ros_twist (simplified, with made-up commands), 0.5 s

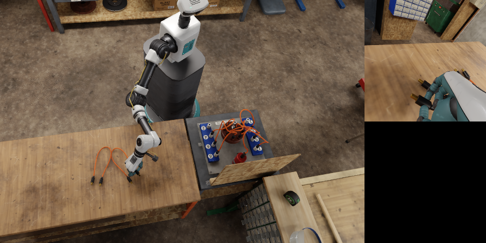R 464 -692 870, 16 -1 -99, 8 -100 2, 2, tips 19 35 105, 18 59 108, 6 44 68, -10 40 61, -20 39 55. Base. Camera 864 -892 2387, -28 36 -89, 65 75 10

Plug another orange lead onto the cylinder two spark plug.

twist: {linear: {x: -0.016, y: -0.027, z: 0.064}, angular: {x: -0.35, y: 0.55, z: 0.10}}
gripper: {position: 0.000}
thumb: {thumb_x: 0.000, thumb_y: 0.000, thumb_z: 0.000}
index: {index_x: 0.000, index_y: 0.000, index_z: 0.000}
middle: {middle_x: 0.000, middle_y: 0.000, middle_z: -0.008}
ring: {ring_x: -0.002, ring_y: 0.002, ring_z: -0.005}
little: {little_x: -0.002, little_y: 0.002, little_z: -0.005}
cmd_vel: {linear: {x: 0.000, y: 0.000}, angular: {z: 0.000}}
